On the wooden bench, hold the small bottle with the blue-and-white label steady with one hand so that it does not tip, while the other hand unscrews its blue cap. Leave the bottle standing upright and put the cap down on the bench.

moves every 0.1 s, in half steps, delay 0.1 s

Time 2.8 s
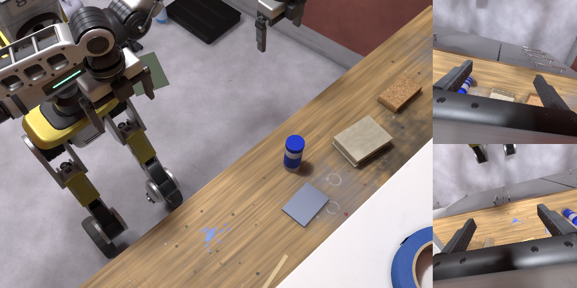C558 R444676383500600500576500566110e377634358 L526695450500600500576500566110e483652507

hold
R500506500 L500506500
R500518500e500518500 L500520500e500518500
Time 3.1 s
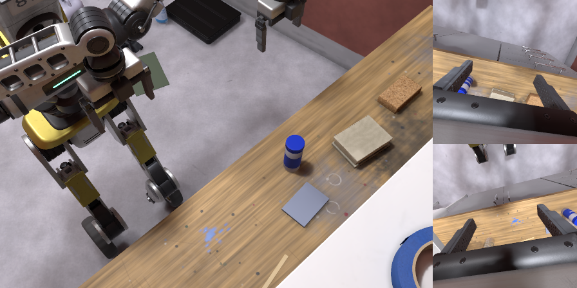C558 R444676383500600500575500566110e377634358 L526696450500600500576500566110e483653507

R500536500e500536500 L500536500e500536500
R500548500e501546498 L500548500e500546500
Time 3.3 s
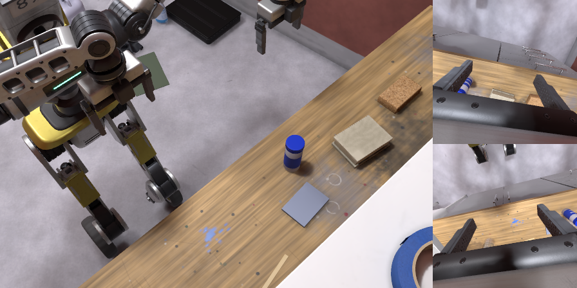C558 R444680383500600500575500566110e377638358 L526700450500600500576500566110e483656507

R500552500e500546496 L500552500e501548503
R500546500e501544498 L500546500e502546501
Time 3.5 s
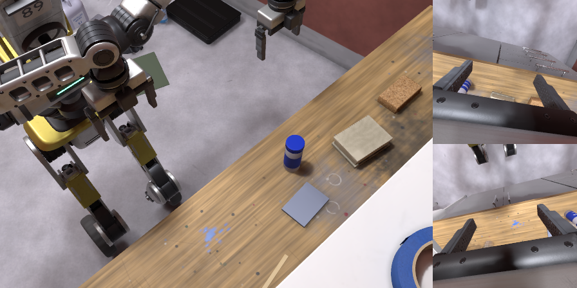C558 R444686383500600500575500566110e377643357 L526706450500600500576500566110e484662507

R500540500e499540502 L500538500e500542500
R500528500e500538504 L500528500e497534496
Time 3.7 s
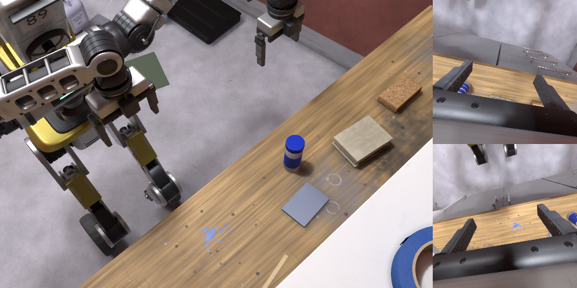C558 R444690383500600500575500566110e377648357 L526710450500600500576500566110e484666507

R500514500e500522504 L500514500e497518496
R500502500
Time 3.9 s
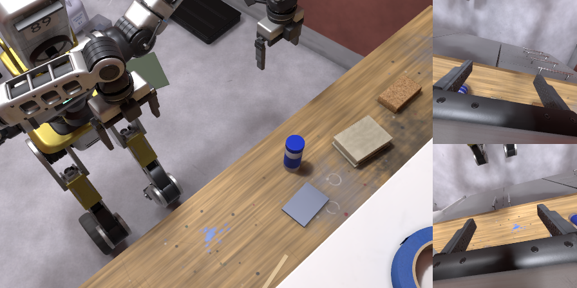C558 R444692383500600500575500566110e377651358 L526712450500600500576500566110e483669507

hold
hold
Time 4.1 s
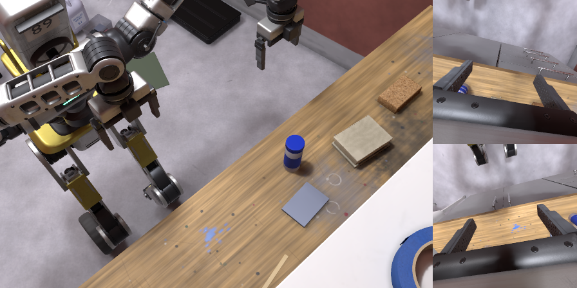C558 R444692383500600500575500566110e377650358 L526712450500600500576500566110e483668507

hold
R519510503508510497500 L501500489500512500500
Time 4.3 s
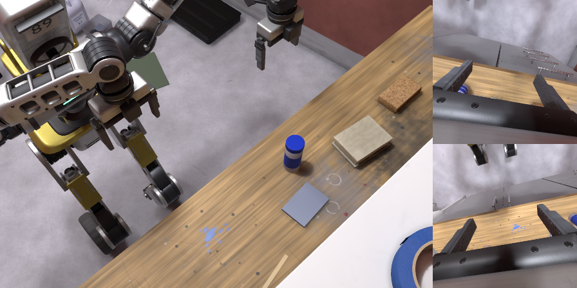C558 R444692383500600500575500566110e377650358 L526712450500600500576500566110e483669507

R538520505519522494500 L503498477500528500500
R556530508530534490500 L504496464500542500500
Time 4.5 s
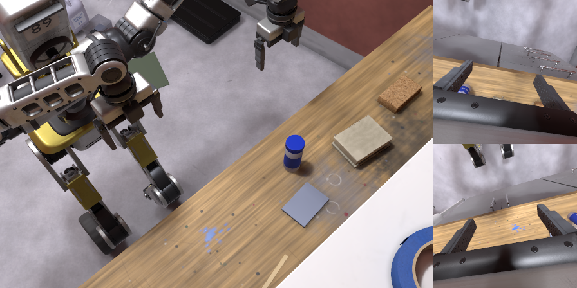C558 R448694384503600506580494559110e379652357 L527711448500600500582500558110e484668505

R568534512538544487500 L504494455500554500500
R572536513544550484500 L505494445500566500500
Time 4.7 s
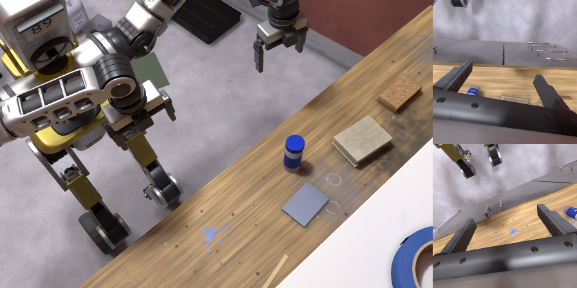C558 R455697385509598519588483544110e382656354 L527711443500600500591500541110e486667501

R572536512546554483500e504534466 L507496436500574500500
R571534511546554483500 L508496435500578500500
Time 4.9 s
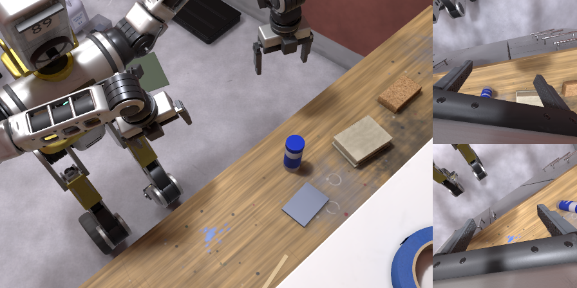C558 R463701386520593532593472522110e383660350 L528710436500600500599500514110e488665495

R569532510545554482500 L507498436500578500500
R565532508546556483500 L506500434498578499500
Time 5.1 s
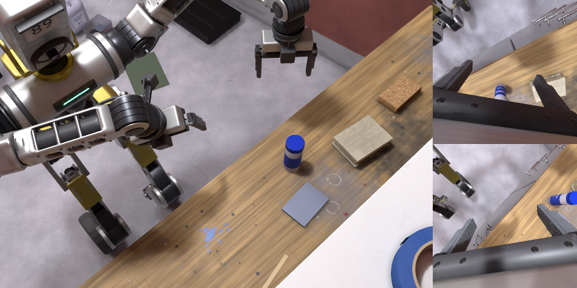C558 R470705388533585542594465498110e382663347 L529710429500600501599500485110e490664489

R564532505546556483500 L506502434498580499500
R564530505546554483500 L508504435500580500500
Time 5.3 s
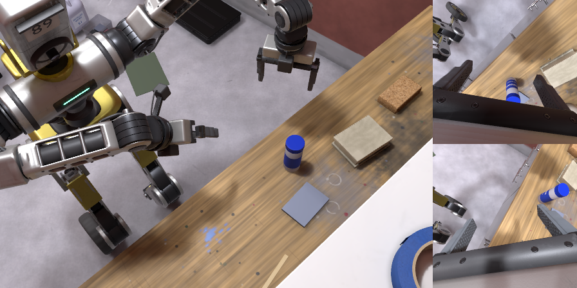C558 R477708388547574548588462473110e382667343 L530710422500600500590500456110e491664483

R565530504546554483500 L508506435500578500500
R564532501546554483500 L508508435498578499500
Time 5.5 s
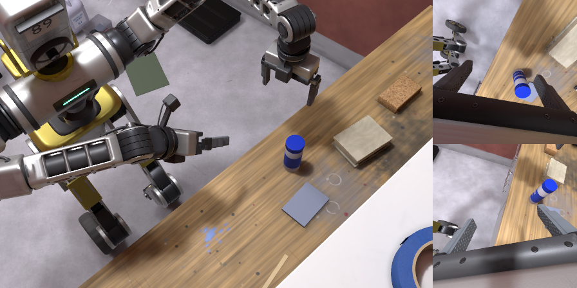C558 R484712389560563549578464449110e382670341 L530711415500600501573501432110e493665475

R563536500546554483500 L507508436498578499500
R564538501546554483500 L507510436500578500500
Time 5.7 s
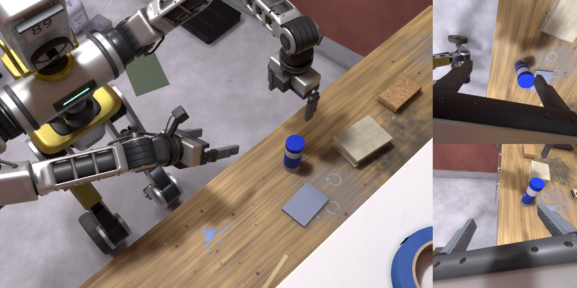C558 R491715389573551545564470429110e384672341 L531712408500600500551500414110e494666469

R566540497545554482500 L507512436500578500500
R565542495542554483500e558510540 L506512443498570499500
